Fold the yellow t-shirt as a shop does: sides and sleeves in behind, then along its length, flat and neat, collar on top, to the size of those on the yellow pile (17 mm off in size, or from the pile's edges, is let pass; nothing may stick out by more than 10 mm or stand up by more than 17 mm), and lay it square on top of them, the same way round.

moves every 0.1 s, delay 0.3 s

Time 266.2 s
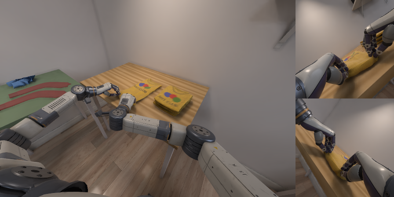C540 R471607365504579561506439579000t515540625i520554626m503555626r487547622l472549609e548590293 L450607386557577530438564455000t517456621i521442625m504445624r488448621l473446609e380587287 E517540

hold
R499500499t502519492i500488495m501495497r500502500l500502500 L499500500t500492497i499509497m500501500r500498501l500499500
R499500498t501505497i501500499m501504499r499511501l499507501 L498500499t499504501i500500499m500494501r499491501l499492501
R498500498t500489499i501514500m500512499r499520500l499519501 L497500498t499517503i500490500m500486501r500486500l499486500
R499499498t499482500i501517500m500515500r500521500l500520500 Lt499522503i500487500m500486501r500483500l500484500
R499498499t499481501i500515499m500512500l501513499 L499499499t499518502i500488501m500490501
R499498499500500501500t500490500i500507499l501507499 L499498499l501493500
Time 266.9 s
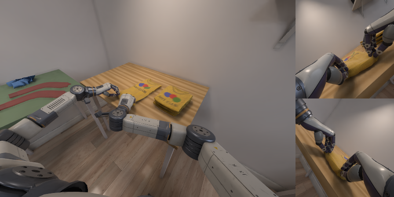C540 R471607364504579562506438578001t516540624i520555626m504556625r487551622l472552610e548590293 L449607385557577529438564455000t516456621i521442625m504444624r488445622l472444610e379586286 E517540

R499498499t500497500i500501499l501504499 Lt500503500i500498500m500498500
R500498499r500501499 L499498500
R500497500e501495502 L500497500
R500495501 L500495500500499501500
R500492501499500500500 L500492500
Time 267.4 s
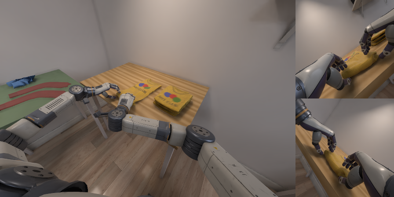C540 R470606364503579562506438579035t515522624i521572625m504572625r487571622l472572609e548590293 L449606385557577529438564455034t515478624i521429626m504429625r488428622l473426610e379586285 E517540

R501489500498500501500 L500489501499500501500
R501487500498500501500e502491504 L501487501498500502500
R502487502497500501500e502486506 L502487501497500503500
R502488502496500502500e502485506 L502488501497500503500
R502489502496500502500e502487505 L502489502497500502500
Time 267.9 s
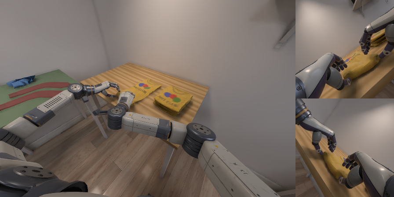C540 R470603364503580560507439579035t515522624i521571625m504572625r487572621l473574609e548588294 L449603385556578529437563454034t515478624i521429625m504429625r488428622l473426610e378583286 E517540

R502492503496500502500e502488504 L503491503497500503500
R503493505496501502500e502488504 L504493505497500504500
R506493507495502503500e503488504 L506494507496500504500
R508494508493503504500e503487504 L508494508495500505500
R510494510492503504500e504485504 L510493510494500506500
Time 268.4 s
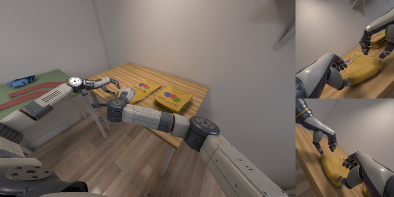C540 R471597365501583555508445583035t515522624i521571625m504572625r487572621l473574609e550581297 L450597386552582525434557451034t515478624i521429625m504429625r488428622l473426610e378578289 E517540

R511494512492504504500e505482504 L512494512494500506500
R513495514492504504500e505479505 L513495514493500506500
R513496515491505505500e504480504 L514496515493500507500
R515497516490505505500e504482503 L516496516492500508500
R515498515491505505500e503482503 L516497515493500508500
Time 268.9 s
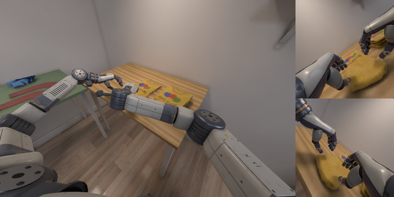C540 R475594369497589545517456588035t515522624i521571625m504572625r487572621l473574609e552574299 L454594390544588517429545446034t515478624i521429625m504429625r488428622l473426610e383578298 E517540

R510498510494503503500e504488501 L510498510495500505500
hold
hold
R499500499 L499500499501500500500
L501500500
